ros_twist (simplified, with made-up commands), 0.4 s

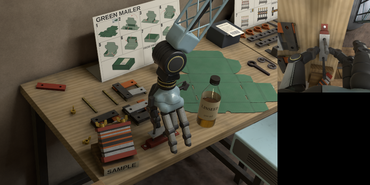R 414 294 56, -4 -1 -100, -100 -2 4, 23, tips 0 -24 175, 30 99 175, 0 22 177, -30 99 175. Base. Camera -396 1070 1030, 62 -51 -60, -58 -81 8

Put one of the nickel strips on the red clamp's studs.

twist: {linear: {x: 0.001, y: -0.001, z: -0.055}, angular: {x: 0.00, y: 0.00, z: 0.00}}
gripper: {position: 0.009}
thumb: {thumb_x: 0.000, thumb_y: -0.059, thumb_z: 0.027}
index: {index_x: 0.000, index_y: 0.000, index_z: 0.000}
middle: {middle_x: 0.000, middle_y: 0.085, middle_z: 0.049}
ring: {ring_x: 0.000, ring_y: 0.000, ring_z: 0.000}
cmd_vel: {linear: {x: 0.000, y: 0.000}, angular: {z: 0.000}}
